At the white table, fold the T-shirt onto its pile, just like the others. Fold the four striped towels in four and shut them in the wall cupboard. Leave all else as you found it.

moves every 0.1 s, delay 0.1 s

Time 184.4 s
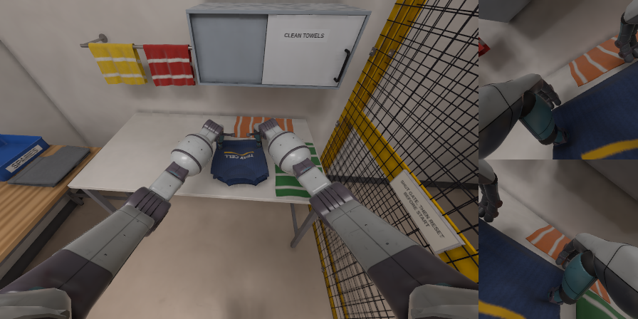C546 R529667459499599517494483598060t521516653i529596654m506596655e572613317 L471668456499599516506516401056t521482653i530407655m506404654e429617314 E500546

R500500503495500499500t500504500 L500499503495500500500t500498500i500497500m500499500
R500500503496500499500 L500500502m500498501
L500500502498500500500
R499501500499500500500
hold
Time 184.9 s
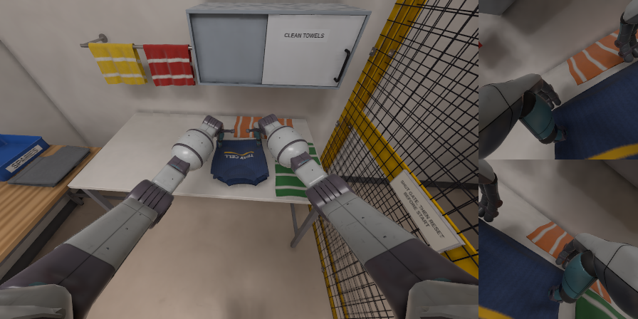C546 R529668460500599511494489599056t521520653i529596654m506596655e570610320 L471668457499599510506510401055t521479653i530404655m506404655e431613317 E500546

hold
hold
hold
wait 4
R500495500e505498501 L500495499500501500500
R500487499501499500500 L499487499501502500500
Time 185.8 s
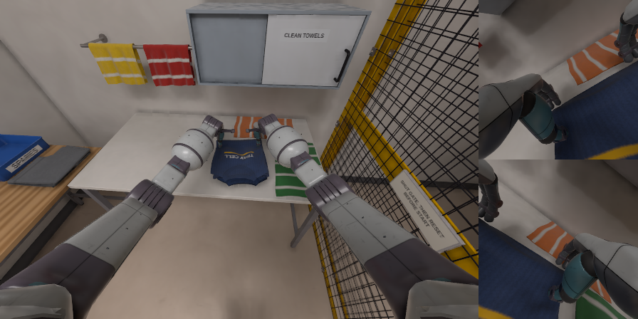C546 R529666459500599511494489599056t521520653i529596654m506596655e570609320 L471666456499599511505511401055t521480653i530404655m506404655e431614317 E500546

R501477497502497500500 L498478497502503500500
R503472495503496501500 L497473495503504500500e482500496
R505474492505497501500 L495476493504504500500e478502493
R507479489507499501500 L492482492505504499500
R510483487508500501500 L488487491505505499500
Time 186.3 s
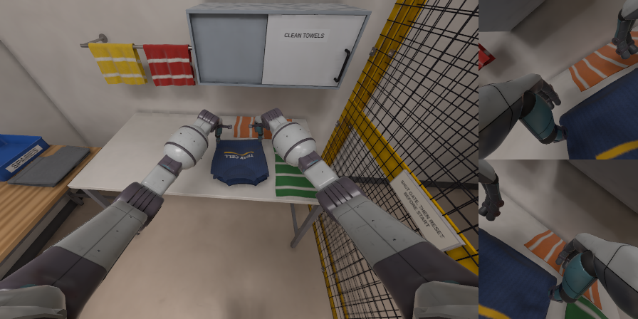C546 R530653457498598519490481598056t521520653i529596654m506596655e580613316 L469655454500598517499517402055t521480653i530404655m506404655e421615314 E500546

R513482486509500501500 L485487491505505499500
R516482484508500501500 L482487490505505499500
R520484481508500502500 L479489487505505499500
R524486478508500502500 L476491486505505499500
R527488476508500501500 L473491486505505499500
